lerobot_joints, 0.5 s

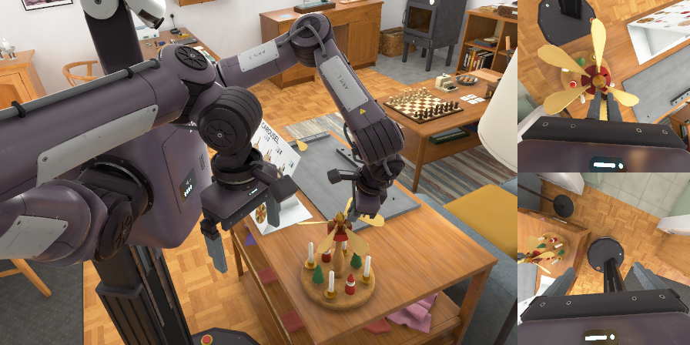R joints 163 47 -116 138 -75 54 -153, 292 -164 1242, 0 0 -100, -50 -87 0, 110. L joints 113 15 -128 90 -78 30 160, 459 161 1024, -24 24 -94, -7 96 26, 11. Torso joints 814. Base. Camera 431 -549 1651, -23 79 -57, 97 21 -9
{"right_j1.pos": 163.4, "right_j2.pos": 46.8, "right_j3.pos": -115.8, "right_j4.pos": 138.0, "right_j5.pos": -75.4, "right_j6.pos": 54.3, "right_j7.pos": -153.4, "right_grip.pos": 100, "left_j1.pos": 113.0, "left_j2.pos": 15.3, "left_j3.pos": -128.2, "left_j4.pos": 89.7, "left_j5.pos": -78.5, "left_j6.pos": 30.4, "left_j7.pos": 159.8, "left_grip.pos": 10, "t1.pos": 814.3, "forward.pos": 0.0, "left.pos": 0.0, "turn_left.pos": 0.0}

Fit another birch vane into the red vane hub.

{"right_j1.pos": 163.5, "right_j2.pos": 46.7, "right_j3.pos": -115.7, "right_j4.pos": 137.7, "right_j5.pos": -75.5, "right_j6.pos": 54.6, "right_j7.pos": -153.5, "right_grip.pos": 100, "left_j1.pos": 115.4, "left_j2.pos": -2.6, "left_j3.pos": -136.4, "left_j4.pos": 87.5, "left_j5.pos": -79.8, "left_j6.pos": 31.9, "left_j7.pos": 168.1, "left_grip.pos": 8, "t1.pos": 812.6, "forward.pos": 0.0, "left.pos": 0.0, "turn_left.pos": 0.0}
